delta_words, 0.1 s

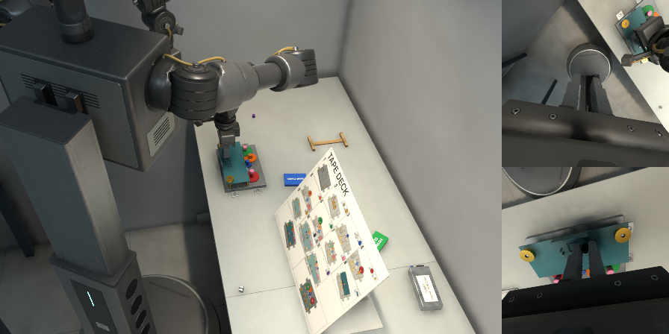R -71 1164 1194, 0 100 0, -19 0 98, 11. L -246 917 1247, 0 100 0, 74 0 -67, 19. Base. Camera 1231, 1 72 70, 100 -1 0

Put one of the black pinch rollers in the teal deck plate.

R down 4 close 11 L right 0 B500500500
